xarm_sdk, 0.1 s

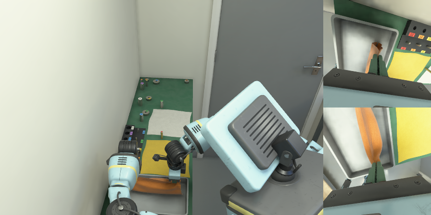R 478 73 114, 10 -8 -99, 71 -69 13, 2. L 610 209 115, 10 -10 -99, 70 -70 15, 2. Base. Camera -134 634 1148, 62 -50 -60, -63 -78 0
right.set_servo_cartesian([478.0, 73.3, 113.7, 172.6, -0.4, 45.9])
right.set_gripper_position(15)
left.set_servo_cartesian([610.0, 208.8, 115.4, 171.5, 0.0, 45.2])
left.set_gripper_position(18)
base.move(0.0, 0.0, 0.0)

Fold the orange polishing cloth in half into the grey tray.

right.set_servo_cartesian([471.4, 79.7, 104.3, 170.6, -0.1, 45.9])
right.set_gripper_position(21)
left.set_servo_cartesian([603.6, 215.1, 105.8, 169.6, -0.3, 45.2])
left.set_gripper_position(13)
base.move(0.2, -0.2, 0.0)
